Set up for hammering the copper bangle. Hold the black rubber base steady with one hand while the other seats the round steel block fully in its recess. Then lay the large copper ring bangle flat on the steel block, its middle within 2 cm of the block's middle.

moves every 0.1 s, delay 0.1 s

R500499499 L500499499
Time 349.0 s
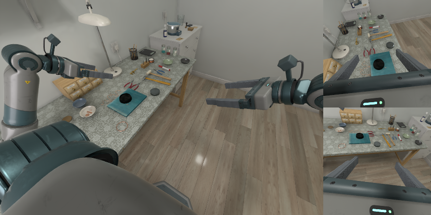C549 R557583336448558563576498565128e643591244 L425584379546558567582500443128e364612291

R500497498 L500496499
R500492498e500493500 L500491499e500492501
R501484498e500485500 L500483498e500484500
R501475499e500477500 L500475498e500476501
R501469499e500472502 L501468498e499471503
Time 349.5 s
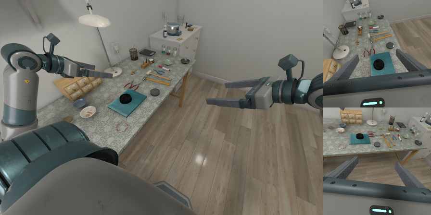C549 R557583336448558563576498565128e643591244 L425584379546558567582500443128e364611291

R500468499e500471502 L501467499e499469503
R500469499e500471501 L500469499e499470502
R500471498e500472501 L500471498e499472501
R500472498e500474500 L500472498e500474501
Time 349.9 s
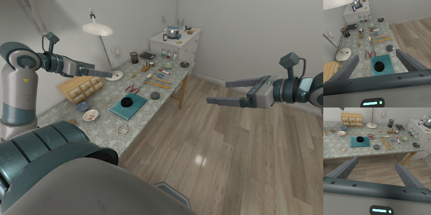C549 R557582336448558563576498565128e643590245 L425583379546558567582500443128e364611292

R500473498e500474500 L501472498e500474501
R501474499e500475500 L501474499e500474500
R501474499e500475500 L500474499e500474500
R501475498e500476500 L500475498e500475499
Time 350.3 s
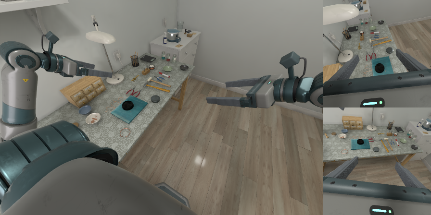C549 R557581336448558563576498565128e643590245 L425583379546558567582500443128e364610292

R500479498e499479498 L500478498e501478497
R500486498e499486498 L500486498e502485496
hold
hold
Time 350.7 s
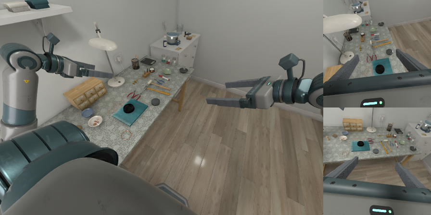C549 R557582336448558563576498565128e643591244 L425584379546558567582500443128e364611291

L501498499
hold
hold
R499500498 L500500498
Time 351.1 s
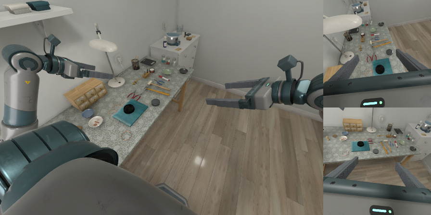C549 R557583336448558563576498565128e643591244 L425585379546558567582500443128e364612291

R493510501 L500508501500499500500
R486522504 L500519505500498500500
R478536507500499501500 L499533509500496500500
R472545510 L498542512501495500500
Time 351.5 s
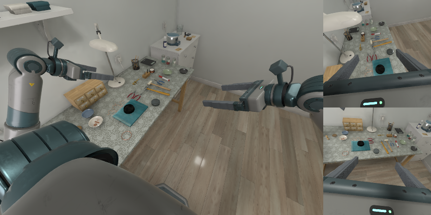C549 R554588337448558563576498565128e641593245 L425589381545558568583500445128e365613290

R469551510 L498548513501495500500
R467552511501499501500 L499550513501495500500
R467553510 L499551513500495500500
R467554511501499500500 L500552512500494500500
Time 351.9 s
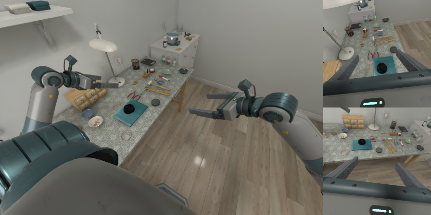C549 R543606341446557562575499566128e634606247 L424606386541558571586500450128e371623282

R467554511500499500500 L501552511500494500500
R467553511500499501500 L502553509501494500500
R467553511500499501500 L504552507501494500500
R467553510500499501500e470529500 L506553504501493500500
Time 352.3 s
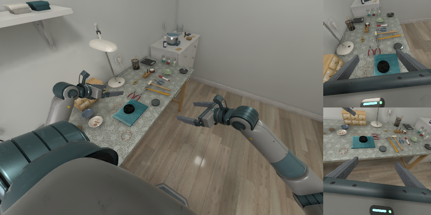C549 R532625346445557561574499567128e623619248 L425625390536558573590500456128e378633275

R467553511e470526501 L508552501500493500500
R467553511501499500500 L510553499500493500500
R467553511501499500500 L511552496500493500500
R467553511500499501500 L513551494500494500500
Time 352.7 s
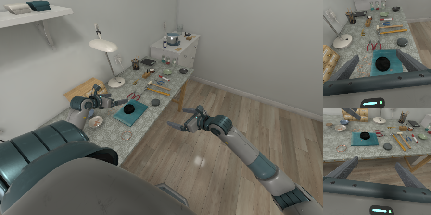C549 R520644351444556560573499569128e612629248 L427644391530558576593500463128e389643267

R468552510500499501500 L513549493500494500500
R470549510 L513545493501494500500
R474542508 L511538494501495500500
R480532506 L508527495500496500500
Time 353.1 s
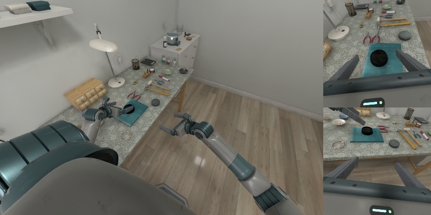C549 R509663355442556560572500570128e601637248 L432662389524557578595500470128e403650258

R489518503500499500500 L505515496
R495507501 L502506497
hold
R500499499
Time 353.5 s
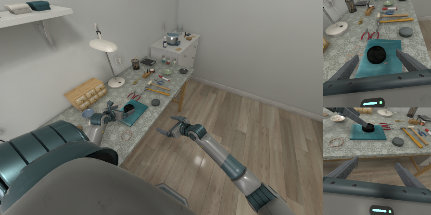C549 R505669357442556559571500570128e595640249 L433667388522557579596500473128e409653254

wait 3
R501498498 L500498499
L500497498
hold
R500498498
hold
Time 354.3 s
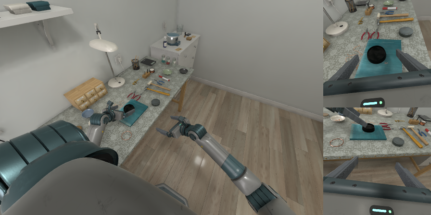C549 R505669356442556559571500570128e595639249 L433667388522558579596500473128e409653254

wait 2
L502507507501500500496
L503515515501500500490
L504523522
L504526525500500500497
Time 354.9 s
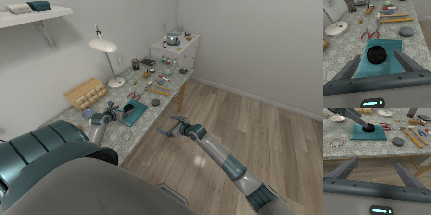C549 R505669356442556559571500570128e595640249 L434669391522557579596500473118e410654256

L504523522
L502518517
L502511510
L501506506
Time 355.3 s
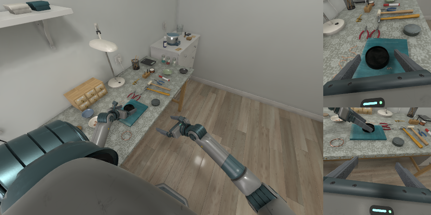C549 R505669356442556559571500570128e595639249 L435678398522557579596500473115e412655262

hold
hold
hold
L500499499500500500469
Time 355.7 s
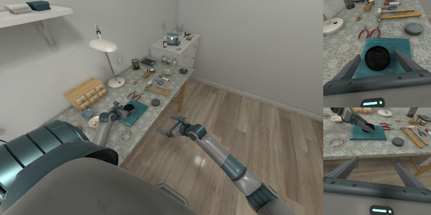C549 R505669356442556559571500570128e595640249 L435680400522557579596500473115e413655263

hold
hold
hold
hold
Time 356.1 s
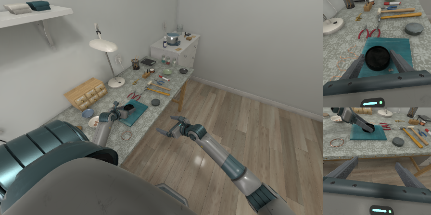C549 R505669356442556559571500570128e595640249 L435680400522557579596500473087e413655263

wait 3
L500497499
L500491499
L500484499
L500481499
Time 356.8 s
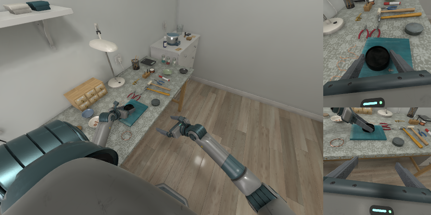C549 R505669356442556559571500570128e595640249 L435680400522557579596500473086e413655263

L501482498
L501488498
hold
L500497499
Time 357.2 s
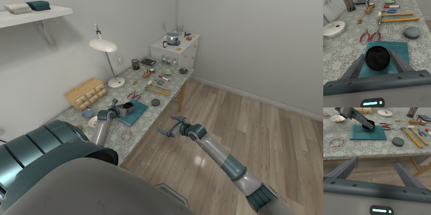C549 R505669356442556559571500570128e595639249 L435674400522557579596500473086e412655264

hold
hold
L513497494500503500500
L526496489500506500500
L543497483501509500500
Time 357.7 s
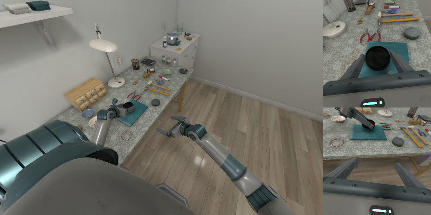C549 R505669356442556559571500570128e595640249 L436674400523557579596500472086e412655264

L553498479501512500500
L560501477501514500500
L561503476500514500500e503502496
L562505475500514500500e504502497
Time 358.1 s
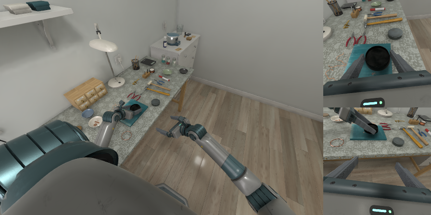C549 R505669356442556559571500570128e595639249 L452674394533557575592501460086e414656262

L560507476500514500500e505502499
L551512479500512499500e508502498
L540516483500509499500
L525518489500506499500
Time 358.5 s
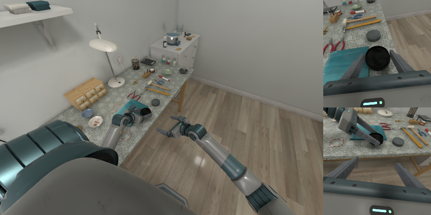C549 R505669356442556559571500570128e595639249 L473676386544557569584501446086e416656260

L513516494500503500500
L504510497
hold
hold
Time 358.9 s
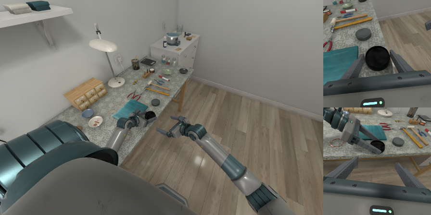C549 R505669356442556559571500570128e595639249 L479683383548557567581500442086e418657259

L500499499
hold
L500499499500500500524
hold
hold
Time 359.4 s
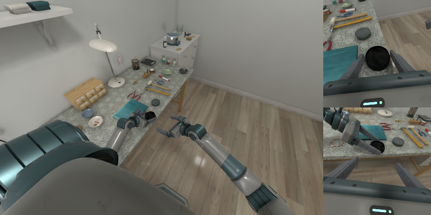C549 R505669356442556559571500570128e595640249 L479683383548557567581500442104e418657259

hold
L500496499
L500485498
R499499501501500500500 L500472499
R490499509502500502500 L500461507500502501500
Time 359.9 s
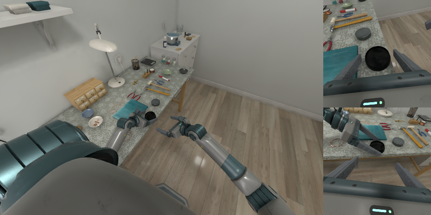C549 R505669356442556559571500570128e595639249 L479682383548557567581500442110e418657259

R478500519504500504500 L502459519499503501500
R465501530505501506500e469501521 L504470537497506502500
R459502537506501506500 L507485551496508503500
R461501535507501505500 L508495559496510504500
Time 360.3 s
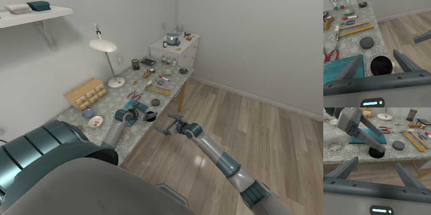C549 R498669362440552561571500570128e589640253 L480669389549559564579500439110e416656271

R469500527506500504500 L508498559496509504500
R482499515504500503500 L506498549497508503500
L505497537497506502500
R499498500 L503498521
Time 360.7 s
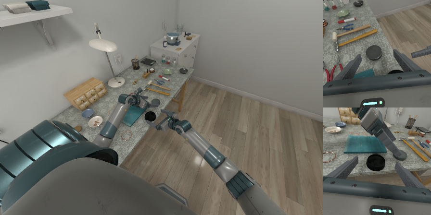C549 R487670372437544564571500570128e579639260 L483669409553564556572500431110e415650296

hold
hold
hold
R494507504500500500496 L505506502501500500496
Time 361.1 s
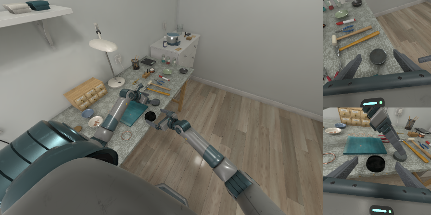C549 R486670373437543565572500570128e578639260 L484668415554565553570500429110e415647303

R488515510500500500490 L509515506500500500492
R482523516 L512523510
R481525518500500500497 L512525511500500501490
R483522516 L511521509e517503504
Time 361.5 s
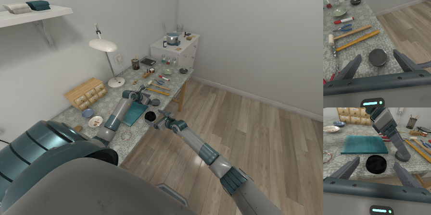C549 R482676377437543564571500570115e574638263 L486674417554566553570500428108e418648304

R488516512 L508514506
R492510507 L505508503
R495505504 L503504501
L502502500
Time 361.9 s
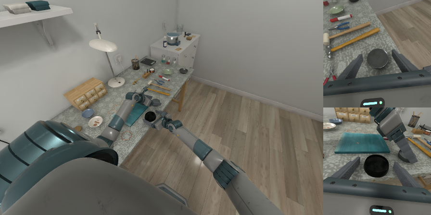C549 R478682381437543564571500570115e568635269 L489680420554566553570500428100e422648305

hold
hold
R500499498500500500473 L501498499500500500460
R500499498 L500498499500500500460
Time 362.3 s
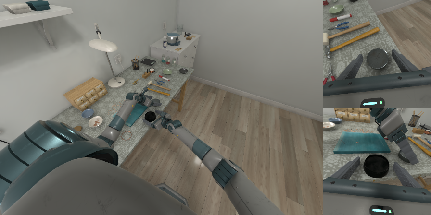C549 R477682382437544564571500570114e567634270 L489680420554566553570500428098e423649305

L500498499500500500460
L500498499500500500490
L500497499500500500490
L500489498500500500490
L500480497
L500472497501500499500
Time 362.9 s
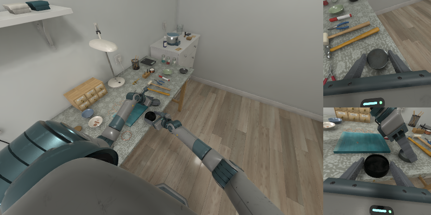C549 R477682382437544564571500570089e567634269 L489680420554566552570500428076e423648305

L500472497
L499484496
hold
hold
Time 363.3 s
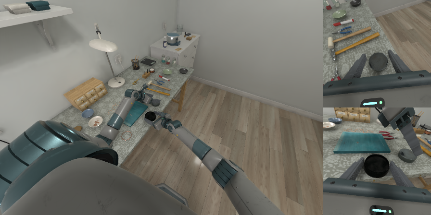C549 R477682382437543564571500570089e567634270 L489672419554565553570500429076e421647307

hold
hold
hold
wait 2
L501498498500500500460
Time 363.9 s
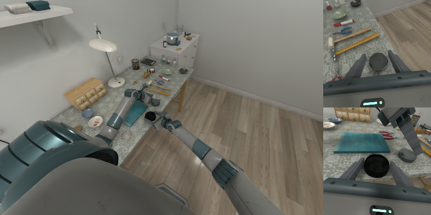C549 R477682382437543564571500570089e567634270 L489672419554565553570500428071e421647307

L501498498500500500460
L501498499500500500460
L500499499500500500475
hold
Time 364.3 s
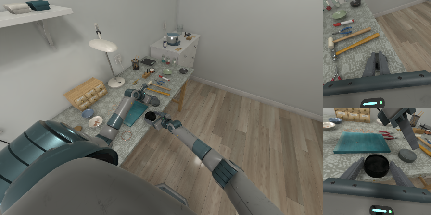C549 R477682382437543564571500570089e567634270 L489672419554565553570500428011e421647307

L500499499500500500540
L500498499500500500540
L500498499500500500540
L500498499500500501540
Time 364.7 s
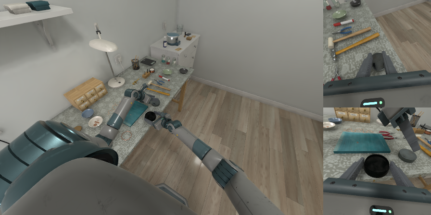C549 R477682382437543564571500570089e567634270 L489672419554565553570500428040e421647307

L500498499501500501540
L501498499501500500528
hold
L500499498
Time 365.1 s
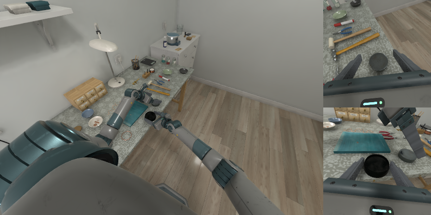C549 R477682382437543564571500570089e567634270 L489672419554565553570501428108e421647307

L500500499500500500495
L500507499
L501515500500500500497
L501520500
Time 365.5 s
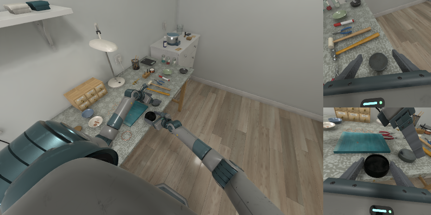C549 R477682382437544564571500570089e567634270 L489672419554565553570500428103e421647307

L501518500e508504497
L501513499
L501508499
L501504499
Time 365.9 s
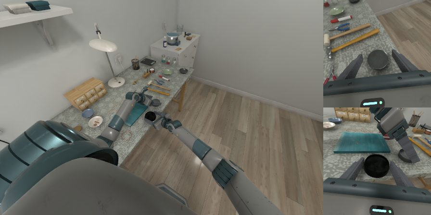C549 R477682382437544564571500570089e567634269 L490679419554565553570500428100e423649305

hold
hold
L500499499500500500460
L500498499500500500460
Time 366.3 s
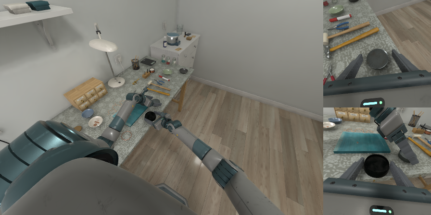C549 R477682382437544564571500570089e567634270 L490680419554565553570500428100e423649305

L500498499500500500460
L500498499500500500490
L500498499500500500490
L500491498500500500490
L500482497
L500473496
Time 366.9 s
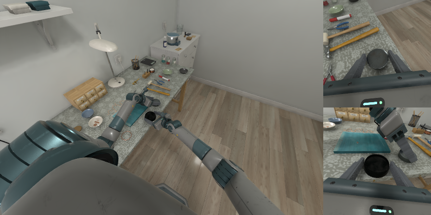C549 R477682382437544564571500570089e567634269 L490680419554566553570500428076e423649305

L500471497
L499477497
hold
L500493498
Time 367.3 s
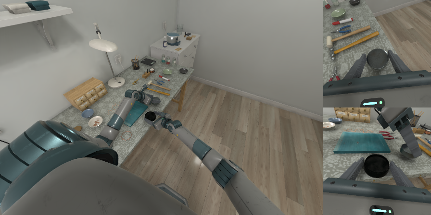C549 R477682382437544564571500570089e567634269 L489673418554566553570500428076e421648306

hold
hold
hold
L497491487500498500500
L493486473500496501500
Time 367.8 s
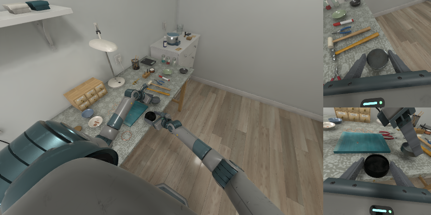C549 R477682382437544564571500570089e567634269 L489672418554566553570500428076e421648306

L489482457499494501500e492511468
L487484446499493501500
L485488440499492501500
L485493437498492501500
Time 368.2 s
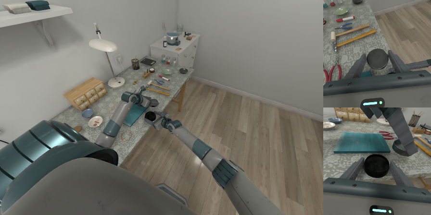C549 R477682382437543564571500570089e567634269 L485667404549567556575500434076e418651296

L485499441497493502500
L487504449496494503500
L492510465494496504500
L496514482494498504500
